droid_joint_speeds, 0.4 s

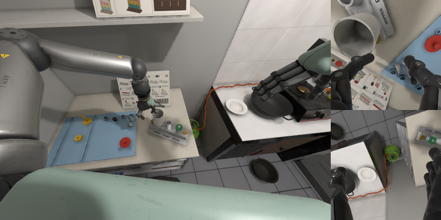R joints 170 46 -146 116 -84 47 46, 410 -344 1359, 0 0 -100, 0 100 0, 126, tips 0 -75 145, 23 74 147, 0 74 147, -23 74 147. L joints 105 31 -117 110 -67 4 123, 496 148 1054, 3 -1 -100, -73 69 -3, 48, tips 0 39 145, 23 -102 129, 0 -27 147, -23 -103 129. Torso joints 883. Base. Camera 129 6 1601, 60 6 -80, 10 -99 0

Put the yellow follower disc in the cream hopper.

[-0.01, 0.01, 0.00, 0.01, 0.01, -0.01, 0.01, 0.00, 0.000, 0.000, 0.000, 0.000, 0.000, 0.000, 0.000, 0.000, 0.000, 0.000, 0.000, 0.000, 0.03, 0.51, -0.22, -0.02, 0.06, -0.09, -0.49, 0.83, 0.000, -0.029, -0.005, 0.000, 0.002, 0.003, 0.000, 0.039, -0.013, 0.000, 0.008, 0.006, 0.004, 0.000, 0.000, 0.000]
